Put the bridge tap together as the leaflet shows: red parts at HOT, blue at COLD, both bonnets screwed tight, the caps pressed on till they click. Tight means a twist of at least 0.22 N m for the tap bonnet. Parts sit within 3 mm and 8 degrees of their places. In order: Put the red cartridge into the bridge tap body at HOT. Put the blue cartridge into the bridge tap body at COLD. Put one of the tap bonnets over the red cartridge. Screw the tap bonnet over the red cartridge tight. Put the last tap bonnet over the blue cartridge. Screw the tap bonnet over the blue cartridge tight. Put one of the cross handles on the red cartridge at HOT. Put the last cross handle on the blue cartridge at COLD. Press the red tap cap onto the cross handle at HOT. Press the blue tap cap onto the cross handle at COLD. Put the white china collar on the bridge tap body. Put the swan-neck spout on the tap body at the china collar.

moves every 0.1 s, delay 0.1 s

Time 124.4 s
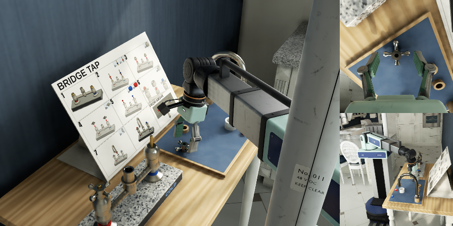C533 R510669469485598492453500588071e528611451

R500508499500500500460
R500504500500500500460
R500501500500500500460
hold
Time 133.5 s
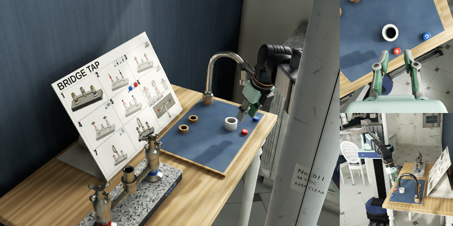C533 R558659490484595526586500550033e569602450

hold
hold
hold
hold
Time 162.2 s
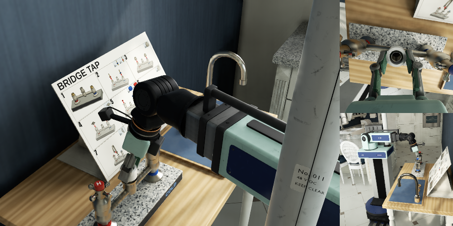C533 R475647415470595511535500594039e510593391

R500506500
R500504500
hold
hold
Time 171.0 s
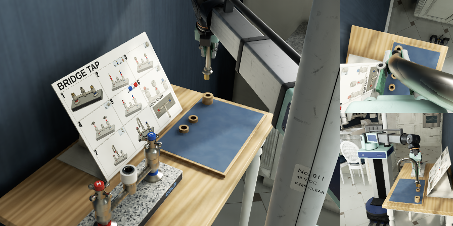C533 R530623530512586549596502472019e531578481

R469482435
R468486433
R468488432499499499500
R468489431
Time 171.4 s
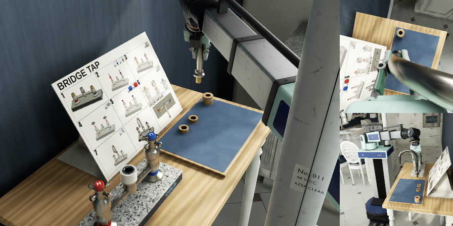C533 R521617511512586549596502472019e524573463

R468490431
R469489432
R468489432
R468490432
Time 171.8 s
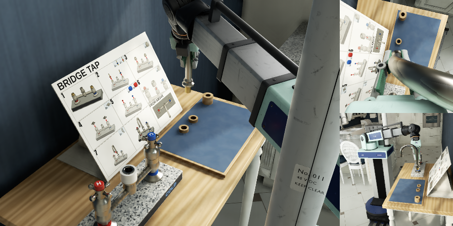C533 R511614490512586549596501473019e517570443

R468490432
R468489432
R468489431
R468490431499499499500
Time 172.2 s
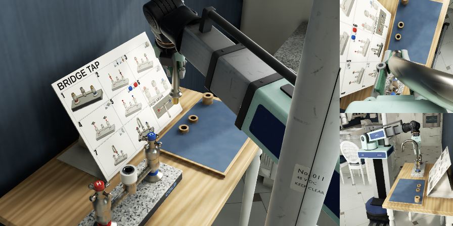C533 R501611469512586549596501473019e510568424

R468490432
R468490432
R468490432
R468490432
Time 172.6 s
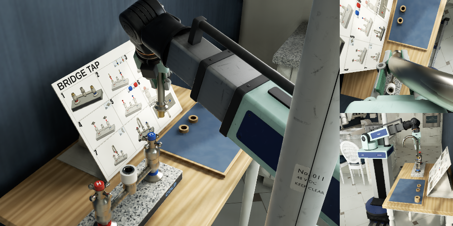C533 R491608446513586549597501474019e501565401

R468490432
R468495433
R469503434
R474516445499500499500
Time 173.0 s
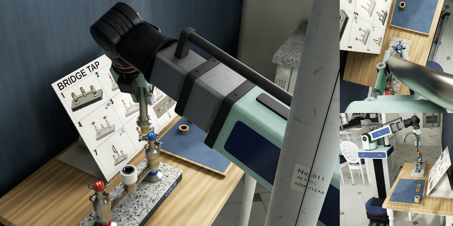C533 R481606425513586549597501474019e493564383

R480529458
R488536475
R494537487
R498527495
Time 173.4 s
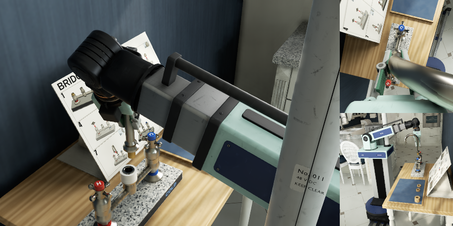C533 R476615415513586549596500474019e490572374

hold
hold
hold
hold
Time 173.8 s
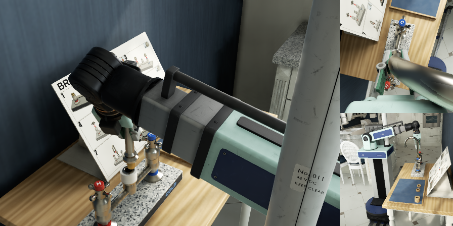C533 R476619414513587548597500474019e490575374

hold
R498500500
R497502501
R495503502
R494504502500501499500
R495504502
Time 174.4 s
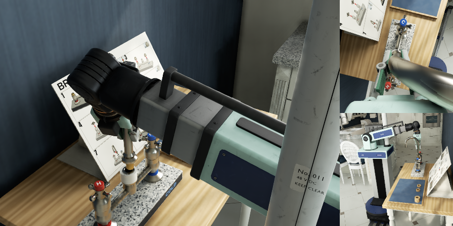C533 R475620415513587548597500474019e489575374

R497505501
R499506500
R500507500
R500507499
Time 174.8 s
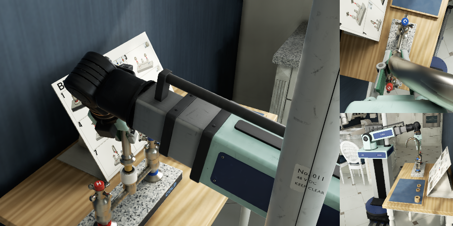C533 R474622415514586548596500473019e487577375

R500507500
R500508500
R501508500
R501508500
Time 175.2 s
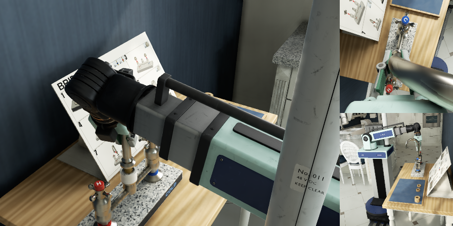C533 R474625415514586548596500473019e488579375

R500507499
R500507499
R500507499
R500507500
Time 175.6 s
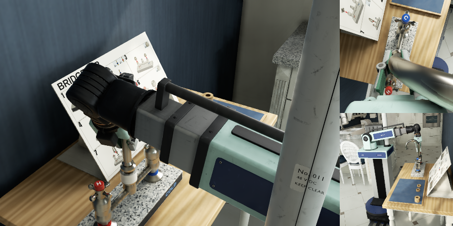C533 R474627415514586548596500473019e488582375

R500507500
R500505500
hold
R500503500
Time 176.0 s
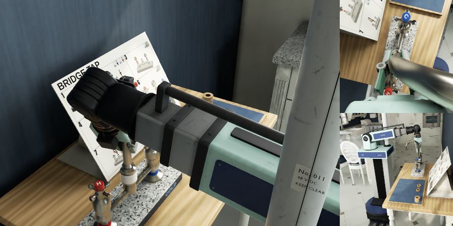C533 R474628415514586549596500473019e488583375

hold
hold
R500499500
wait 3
R500500500500500500526
hold
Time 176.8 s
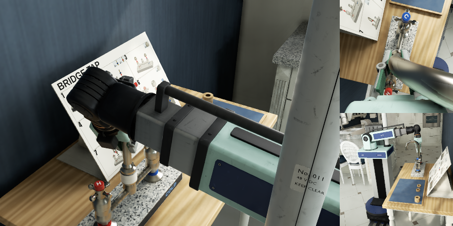C533 R474628415514586548596500473019e488582375

hold
hold
hold
hold
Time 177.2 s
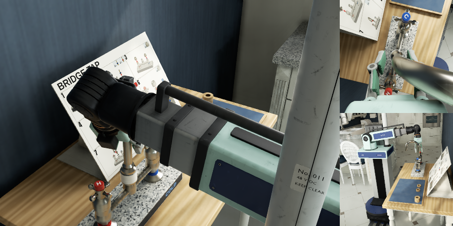C533 R474628415514586548596500473046e488582375

R499499499
R498492493
R495482487
R488470478
R480462471
R473456463
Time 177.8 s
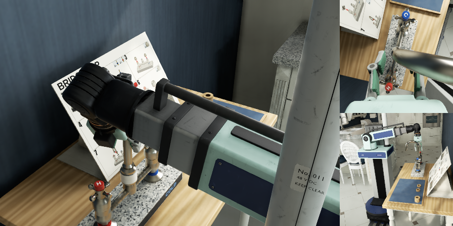C533 R472623411514586548596500473046e485577371

R473452459
R487449457
R506450459
R526457466
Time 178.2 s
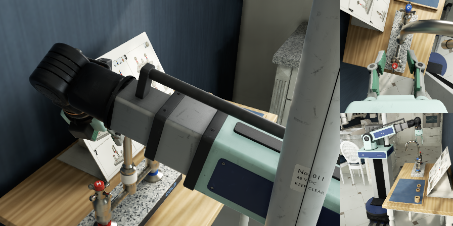C533 R466610400514586549596500473046e480567363

R537468476
R534488490
R526503500
R514509505
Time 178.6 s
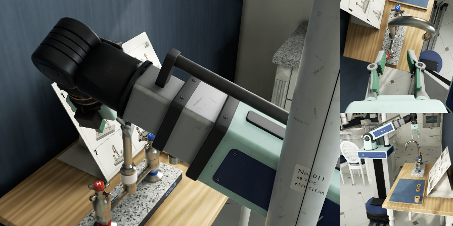C533 R475599391513586548596500473046e490559356

hold
hold
hold
hold
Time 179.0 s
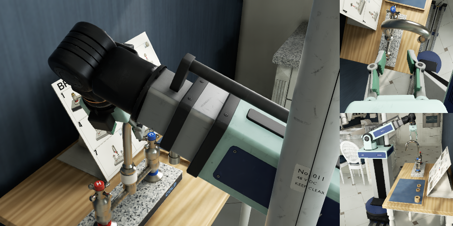C533 R477601393514586548596500473046e491561356

hold
hold
hold
hold
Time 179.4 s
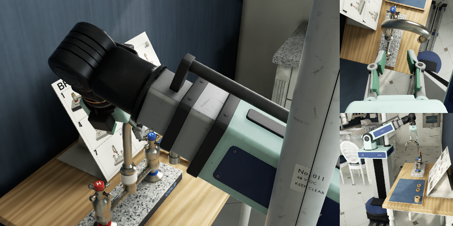C533 R477601393514586548596500473046e491561356

hold
hold
hold
hold
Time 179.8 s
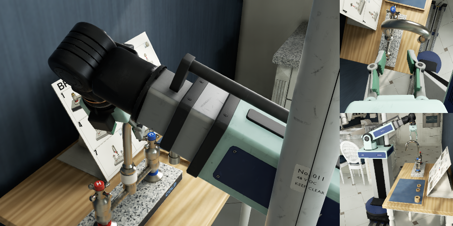C533 R477601393514586548596500473046e491561356

done
